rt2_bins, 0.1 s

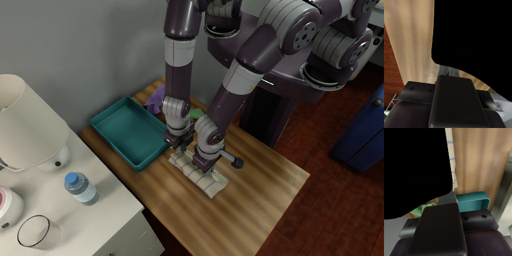R 431 -48 110, -1 0 -100, 100 0 -1, 2. L 429 73 108, -1 0 -100, -100 1 1, 6. Base. Camera 706 275 790, -43 -42 -80, -68 73 -2

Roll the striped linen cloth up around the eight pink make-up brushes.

0 135 128 123 128 128 128 240 135 127 124 128 128 128 239 128 128 128
